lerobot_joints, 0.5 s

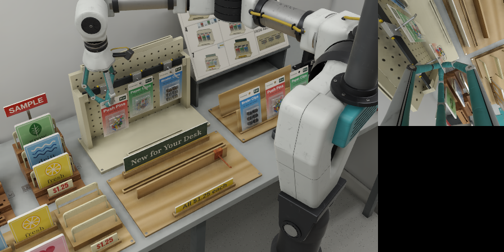R joints 87 11 -88 58 -100 90 120, 653 9 209, 8 -7 -99, -27 96 -9, 0, tips 0 -4 199, 7 5 199, -5 3 199. Torso joints 499. Base. Camera -210 652 1048, 48 -57 -66, -76 -65 0
{"j1.pos": 87.0, "j2.pos": 11.5, "j3.pos": -87.8, "j4.pos": 57.7, "j5.pos": -99.8, "j6.pos": 89.7, "j7.pos": 120.3, "grip.pos": 0, "thumb_x.pos": 0.0, "thumb_y.pos": -4.3, "thumb_z.pos": 199.1, "index_x.pos": 7.0, "index_y.pos": 4.7, "index_z.pos": 199.0, "middle_x.pos": -5.0, "middle_y.pos": 3.1, "middle_z.pos": 198.9, "t1.pos": 498.7, "forward.pos": 0.0, "left.pos": 0.0, "turn_left.pos": 0.0}

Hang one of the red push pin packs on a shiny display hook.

{"j1.pos": 88.0, "j2.pos": 12.0, "j3.pos": -89.6, "j4.pos": 59.9, "j5.pos": -104.8, "j6.pos": 85.8, "j7.pos": 122.8, "grip.pos": 0, "thumb_x.pos": 0.0, "thumb_y.pos": 3.8, "thumb_z.pos": 196.2, "index_x.pos": -3.2, "index_y.pos": -2.2, "index_z.pos": 194.7, "middle_x.pos": 4.2, "middle_y.pos": -2.3, "middle_z.pos": 195.2, "t1.pos": 498.7, "forward.pos": 0.1, "left.pos": 0.1, "turn_left.pos": 0.0}
